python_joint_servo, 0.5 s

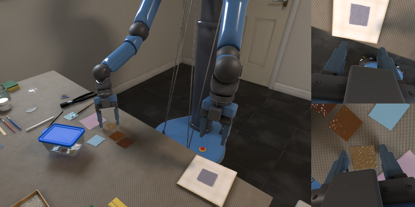R joints -14 40 39 18 -61 -47, 681 -5 23, 24 34 -91, 82 -57 0, 62. L joints 25 27 84 3 -102 -15, 577 439 136, 17 2 -98, 16 -99 0, 60. Torso joints 676. Camera 1071 669 602, -60 -59 -54, -68 73 -3
right.servo_j([-0.241, 0.693, 0.682, 0.319, -1.068, -0.828])
right.gripper.move(0.062)
left.servo_j([0.443, 0.473, 1.472, 0.054, -1.777, -0.265])
left.gripper.move(0.060)
torso.move(0.676)

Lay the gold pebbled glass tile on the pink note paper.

right.servo_j([-0.245, 0.696, 0.664, 0.319, -1.051, -0.827])
